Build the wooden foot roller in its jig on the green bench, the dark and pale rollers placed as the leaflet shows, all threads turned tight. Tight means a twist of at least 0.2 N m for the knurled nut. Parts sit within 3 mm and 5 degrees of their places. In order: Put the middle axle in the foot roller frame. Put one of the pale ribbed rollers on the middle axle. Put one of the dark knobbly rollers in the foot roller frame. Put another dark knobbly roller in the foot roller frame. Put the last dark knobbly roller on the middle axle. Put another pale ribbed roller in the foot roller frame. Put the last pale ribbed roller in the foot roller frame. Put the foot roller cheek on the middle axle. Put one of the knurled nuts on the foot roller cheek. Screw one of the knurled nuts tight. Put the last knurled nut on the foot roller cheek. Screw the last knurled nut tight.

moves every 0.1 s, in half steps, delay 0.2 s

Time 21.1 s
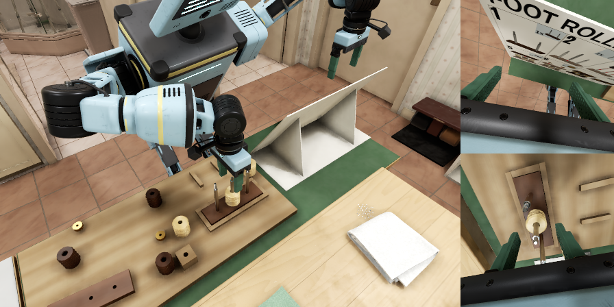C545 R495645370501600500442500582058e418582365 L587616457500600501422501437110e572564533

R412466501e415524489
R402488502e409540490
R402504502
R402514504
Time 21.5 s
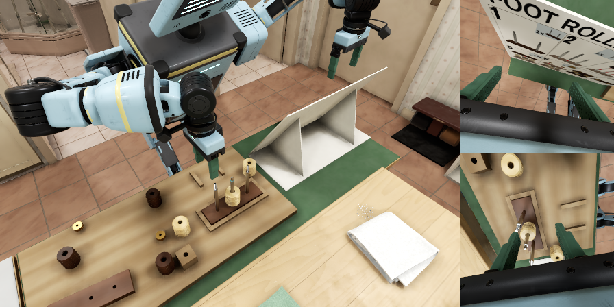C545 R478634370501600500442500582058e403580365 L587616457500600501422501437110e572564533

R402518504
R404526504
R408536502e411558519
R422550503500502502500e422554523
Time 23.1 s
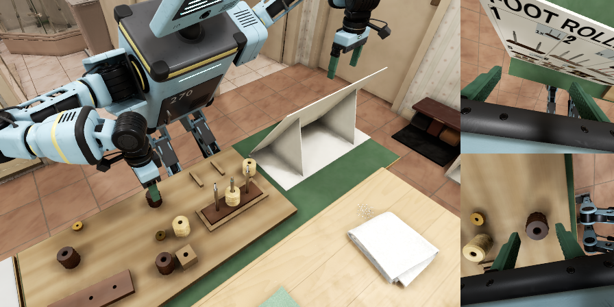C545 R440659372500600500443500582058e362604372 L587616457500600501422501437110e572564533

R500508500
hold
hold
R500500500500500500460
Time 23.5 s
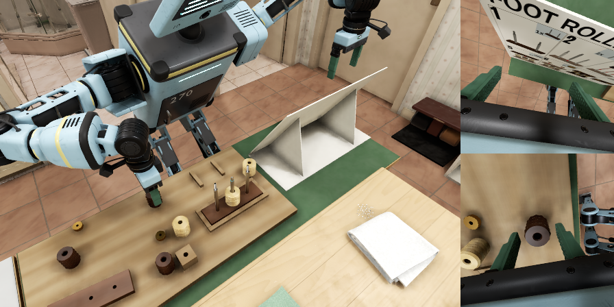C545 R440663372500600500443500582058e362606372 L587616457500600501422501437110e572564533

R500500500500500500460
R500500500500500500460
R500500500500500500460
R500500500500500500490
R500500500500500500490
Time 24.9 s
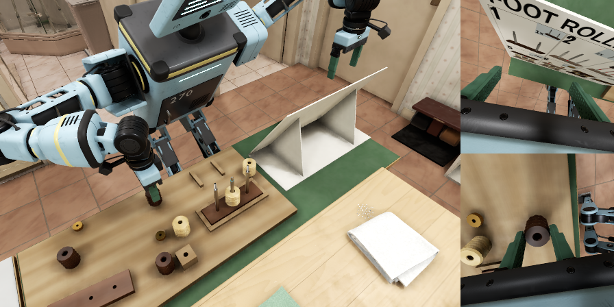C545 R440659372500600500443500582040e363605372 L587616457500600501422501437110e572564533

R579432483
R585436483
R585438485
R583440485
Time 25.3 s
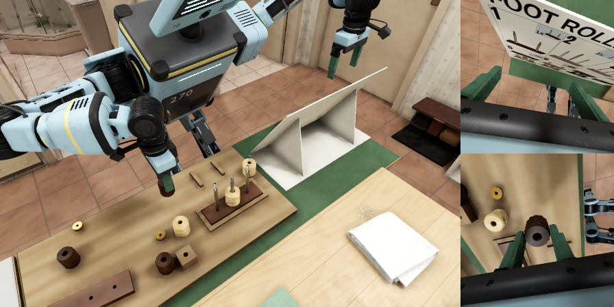C545 R455645368500600500443500582040e375596366 L587616457500600501422501437110e572564533

R579444483
R571450486e572464500
R557460489
R540472493
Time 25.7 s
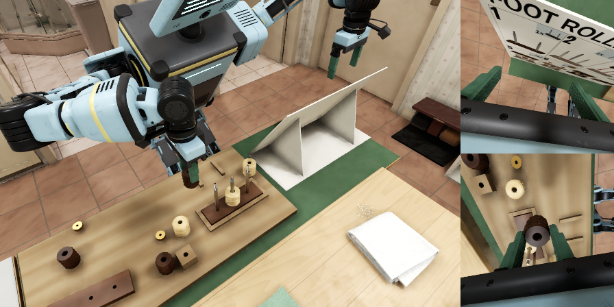C545 R472632365500600500443499582040e394588363 L587616457500600501422501437110e572564533

R518486497
R504496498
R500500498
hold
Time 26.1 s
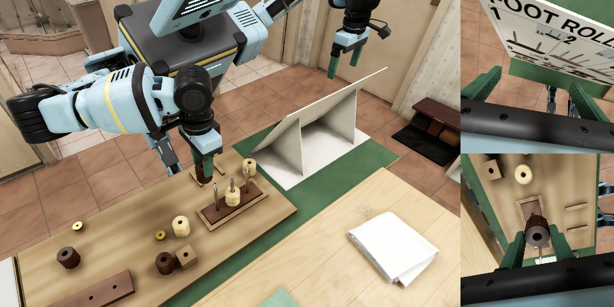C545 R480627364500600500443500582040e403583364 L587616457500600501422501437110e572564533

R504502500
R518504497
R532508493
R532510495
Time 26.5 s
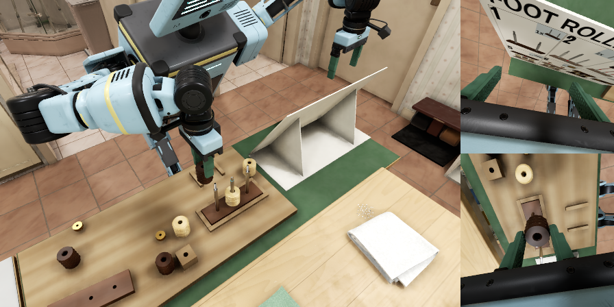C545 R480627363500600500443500582040e403584364 L587616457500600501422501437110e572564533

R520510496
R508516497
R502526500
R500536500
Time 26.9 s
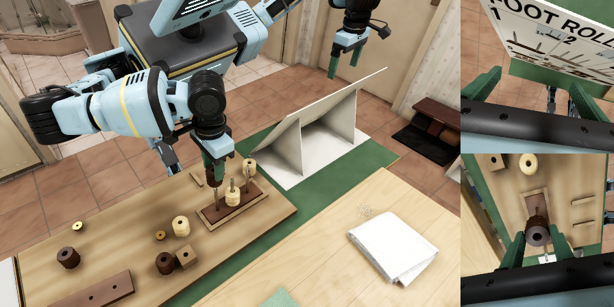C545 R486629362500600500443500582040e409584363 L587616457500600501422501437110e572564533

R500544500
R500564500e493524493
R500584500e495526492
R500590500
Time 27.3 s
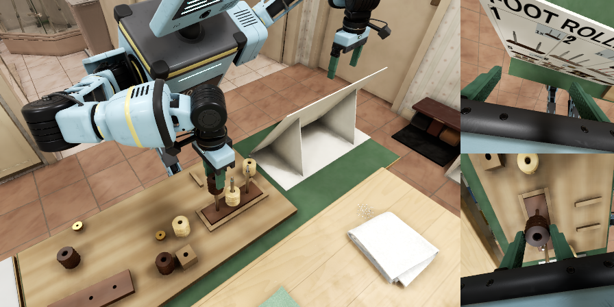C545 R486638362500600500443500582040e409587362 L587616457500600501422501437110e572564533

R500584500
R500560500
R500532500
hold
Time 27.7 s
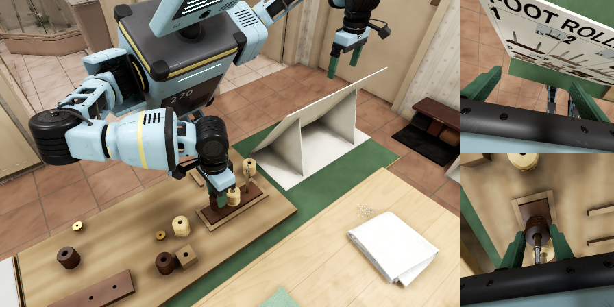C545 R486657362500600500443500582040e409595360 L587616457500600501422501437110e572564533

R500502500
hold
hold
R500500500500500500518
hold
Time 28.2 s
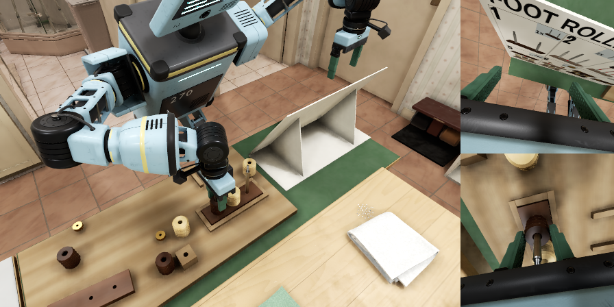C545 R486660362500600500443500582040e409597360 L587616457500600501422501437110e572564533

hold
hold
R496488496
R491468489
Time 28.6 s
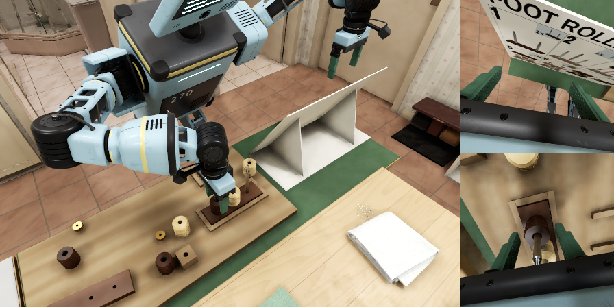C545 R486660362500600500443500582058e409597360 L587616457500600501422501437110e572564533

R477462470
R457474445
R442488427
R439498421e452506502
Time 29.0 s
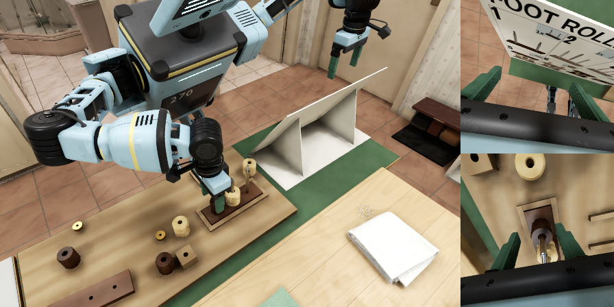C545 R482654358500600500443500582058e406595360 L587616457500600500422501437110e572564533

R439504421e456506504
R439504421e456506506
R439504423500498500500
R446504428
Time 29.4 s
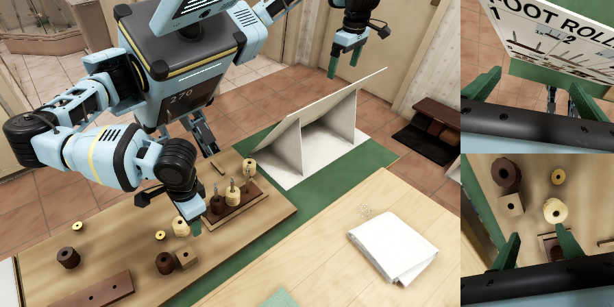C545 R469653340500600500443500582058e395596361 L587617457500600501422501437110e572564533

R455506440500500500500
R466502455
R480500474
R491500489
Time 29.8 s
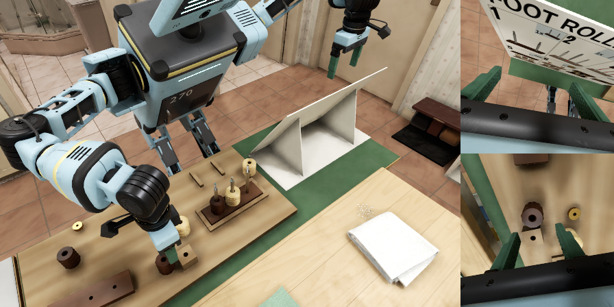C545 R457654325500600500443500582058e389599361 L587616457500600500422501437110e572564533

hold
hold
R500520502
R500540502
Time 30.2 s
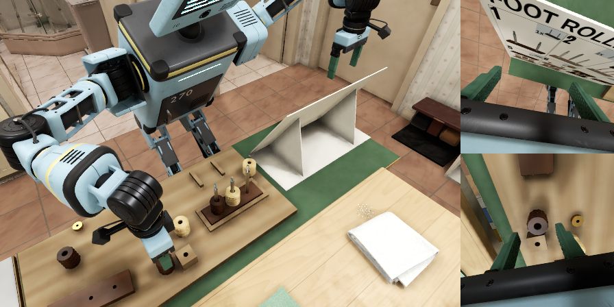C545 R455654323500600500443500582058e388599362 L587616457500600501422501437110e572564533

R500542500
R500532500
R500520500
R500508500
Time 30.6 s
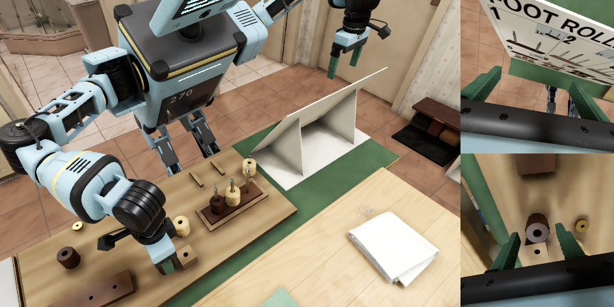C545 R455661323500600500443500582058e388602361 L587616457500600501422501437110e572564533

hold
R500500502500500500460
R500500500500500500460
R500500500500500500460
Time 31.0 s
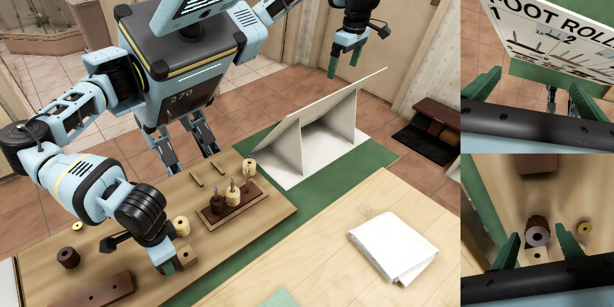C545 R455663323500600500443500582058e388603361 L587616457500600501422501437110e572564533

R500500500500500500460
hold
hold
R500478500
R500452500e498478504
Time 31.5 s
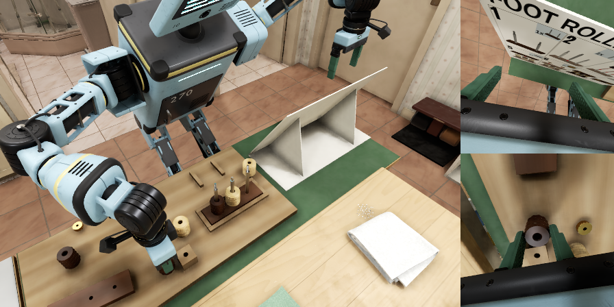C545 R455663323500600500443500582039e388603361 L587616457500600501422501437110e572564533

R502426500e504468504
R502410504e504464506
R511404511
R520410522
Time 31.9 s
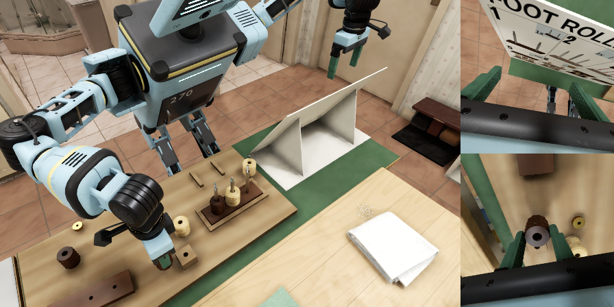C545 R455654323500600500443500582039e388599362 L587616457500600501422501437110e572564533

R535424537
R549440552
R557458561
R562470567e536474503
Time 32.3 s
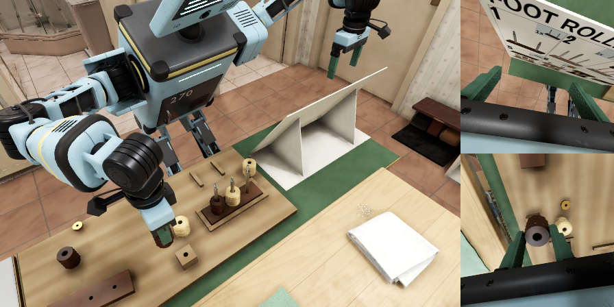C545 R460634328500600500443500582039e392591363 L587616457500600501422501437110e572564533

R566484569e544476502
R566492571e546482502
R566498571e547484504
R566500571
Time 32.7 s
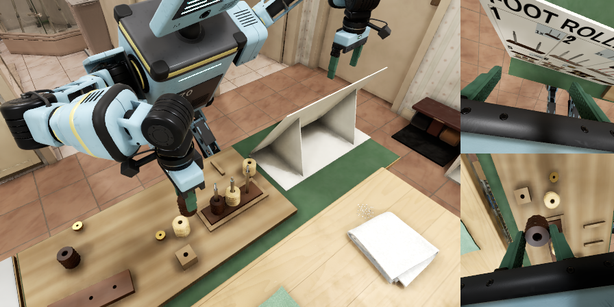C545 R474627342500600500443500582039e400586363 L587616457500600501422501437110e572564533

R566500571
R566500571
R562500565
R555502560
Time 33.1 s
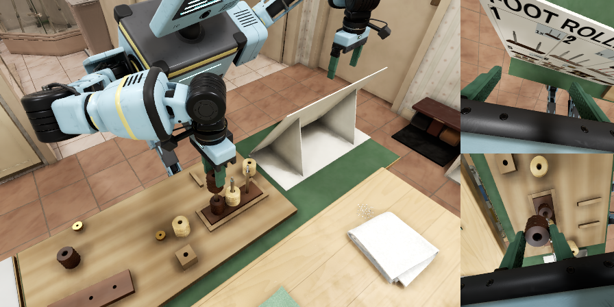C545 R488627358500600500443500582039e412583364 L587616457500600501422501437110e572564533

R544500546
R529500532e529486512
R513500517e515490507
hold
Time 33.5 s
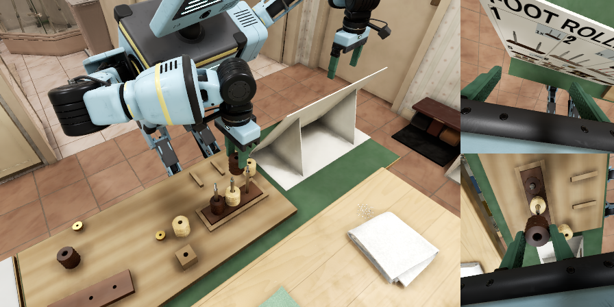C545 R501627371500600500443500582039e424581366 L587616457500600501422501437110e572564533

hold
R500500498
hold
hold
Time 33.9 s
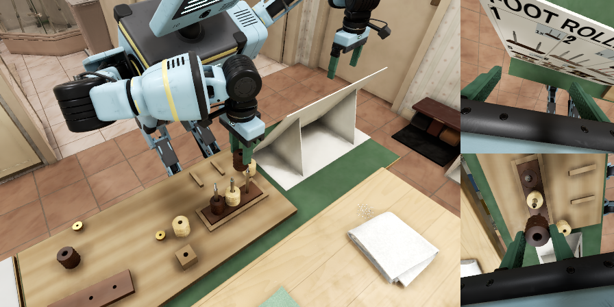C545 R502627373500600501443500582039e425580367 L587616457500600501422501437110e572564533

R515504511
R528508522
R526508520
R515510513
R506516505
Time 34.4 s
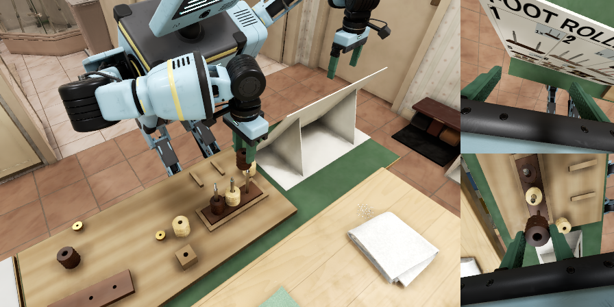C545 R505628375500600501443500582039e429580368 L587616457500600501422501437110e572564533

R500524502
R500534500
R500546500
R500566500
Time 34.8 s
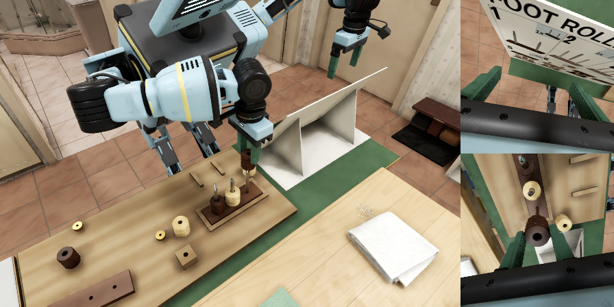C545 R507632377500600500443500582039e431582368 L587616457500600501422501437110e572564533

R500584500
R500592498e503536490
R500584500
R500558500
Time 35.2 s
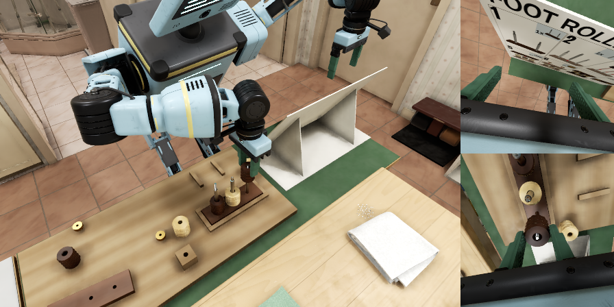C545 R507646377500600501443500582039e431588365 L587616457500600501422501437110e572564533

R500532500
R500512500
hold
hold
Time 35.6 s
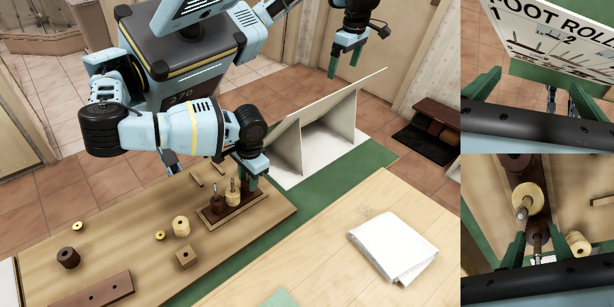C545 R507659377501600501443500582039e431594364 L587616457500600501422501437110e572564533

R500500500500500500519
hold
hold
hold
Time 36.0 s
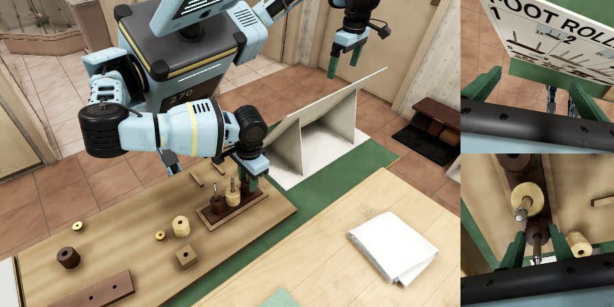C545 R507660377501600501443500582046e431594364 L587616457500600501422501437110e572564533

R500486500
R500464500
R496438498
R490416495
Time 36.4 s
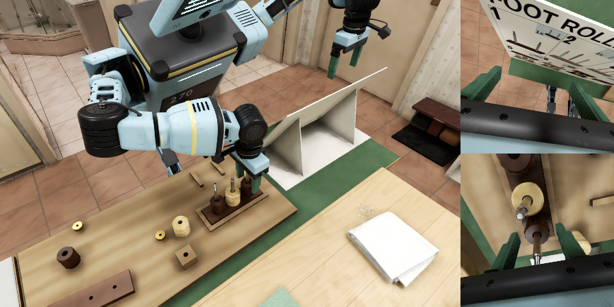C545 R507657377501600501443500582058e431594364 L587616457500600501422501437110e572564533

R473412488e470458504
R448424478e448460500
R427446468e429480492
R415470463e417496489
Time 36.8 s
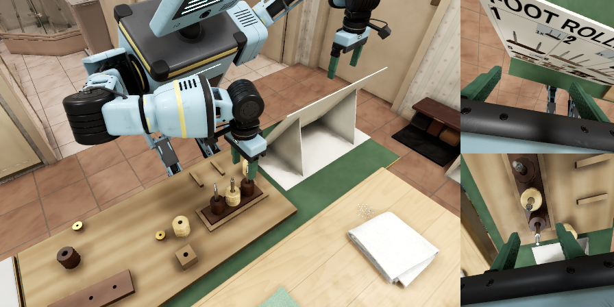C545 R503640375501600500443500582058e427586365 L587616457500600500422501437110e572564533

R410490459
R408502460
R408510460
R408516460
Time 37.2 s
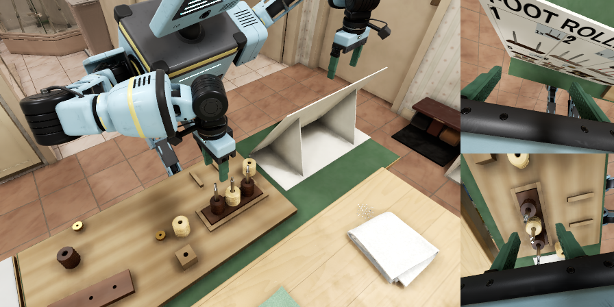C545 R484634367501600500443500582058e409584363 L587616457500600500422501437110e572564533

R408518460e412524507
R408518460e415522513
R408516460
R408516460
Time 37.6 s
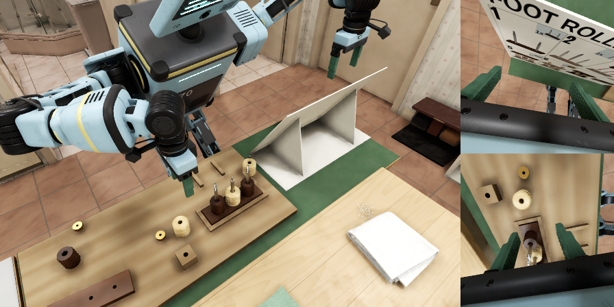C545 R464638358501600500443500582058e389590363 L587616457500600500422501437110e572564533

R408518460
R408518460
R408518460
R408516460
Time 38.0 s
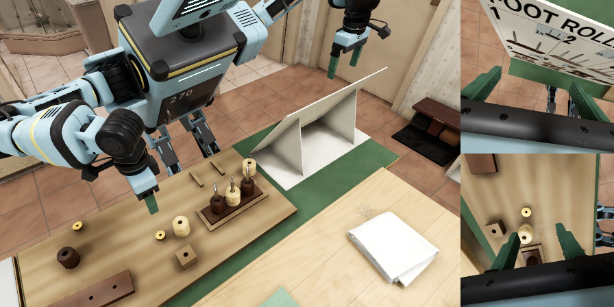C545 R443641349501600500443500582058e371597368 L587616457500600501422501437110e572564533

R408516460
R408518460
R410518459
R410516459
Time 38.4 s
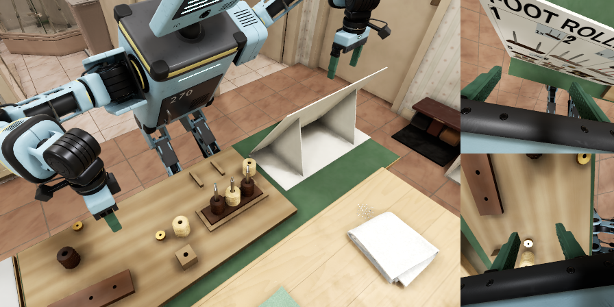C545 R423645340501600500443500582058e357605375 L587616457500600500422501437110e572564533

R412518461
R417520463
R435522471
R460526481
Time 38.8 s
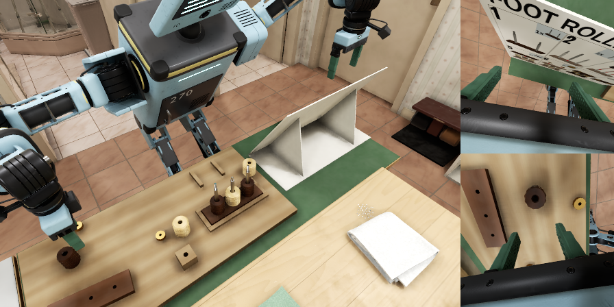C545 R403649332500600500443500582058e348610383 L587616457500600500422501437110e572564533

R481522492
R494512497
hold
hold
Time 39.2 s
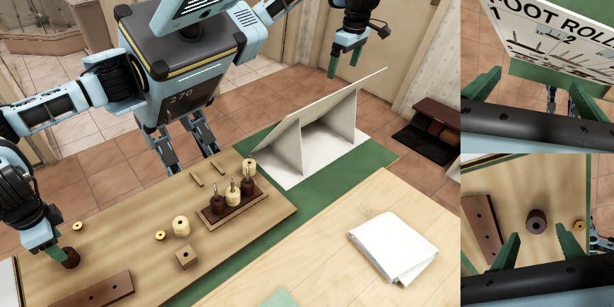C545 R395654328500600500443500582058e345612386 L587616457500600501422501437110e572564533

hold
R502524500
R502548498
R500548498
R500534500
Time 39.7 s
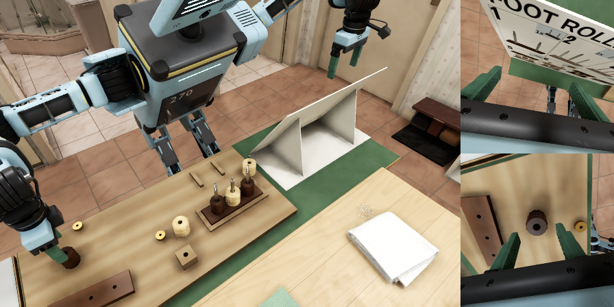C545 R395656328500600500443500582058e345612386 L587616457500600501422501437110e572564533

R500520502
R500510500
hold
hold
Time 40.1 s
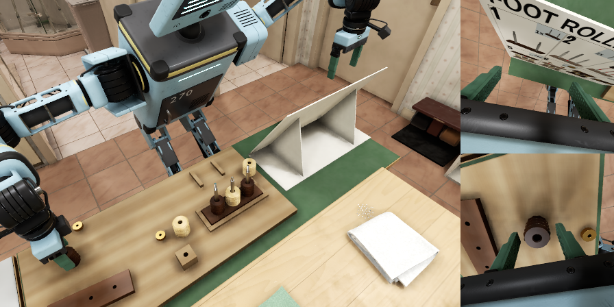C545 R395664328500600500443500582058e345613386 L587616457500600501422501437110e572564533

R502500500500500500460
R502500500500500500460
R500500500500500500460
R500500500500500500460
